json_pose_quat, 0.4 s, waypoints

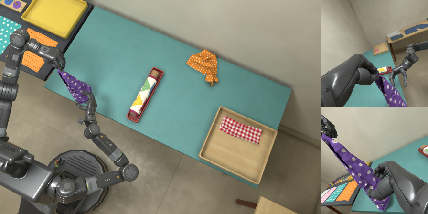R 520 -12 203, 22 93 -28, 97 -19 13, 46, tips 15 16 124, 21 77 125, 4 77 125, -13 78 122, -28 80 109. L 575 65 417, -17 -39 -90, -27 90 -34, 0, tips 14 -40 125, 21 -51 126, 4 -48 126, -12 -47 122, -27 -49 110. Base. Camera 291 -616 1626, 25 11 -96, 43 -90 1
{"right": {"position": [0.520, -0.012, 0.203], "rotation": [0.338, -0.594, -0.538, -0.494], "gripper": 0.046, "thumb": [0.015, 0.016, 0.124], "index": [0.021, 0.077, 0.125], "middle": [0.004, 0.077, 0.125], "ring": [-0.013, 0.078, 0.122], "little": [-0.028, 0.080, 0.109]}, "left": {"position": [0.575, 0.065, 0.417], "rotation": [0.110, 0.117, -0.968, 0.190], "gripper": 0.000, "thumb": [0.014, -0.040, 0.125], "index": [0.021, -0.051, 0.126], "middle": [0.004, -0.048, 0.126], "ring": [-0.012, -0.047, 0.122], "little": [-0.027, -0.049, 0.110]}, "base": [0.000, 0.000, 0.000]}

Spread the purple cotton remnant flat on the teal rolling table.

{"right": {"position": [0.519, 0.018, 0.205], "rotation": [0.306, -0.636, -0.514, -0.488]}, "left": {"position": [0.574, 0.065, 0.418], "rotation": [0.111, 0.115, -0.968, 0.191], "thumb": [0.016, -0.055, 0.120], "index": [0.020, -0.043, 0.123], "middle": [0.005, -0.044, 0.124], "ring": [-0.012, -0.048, 0.122]}}
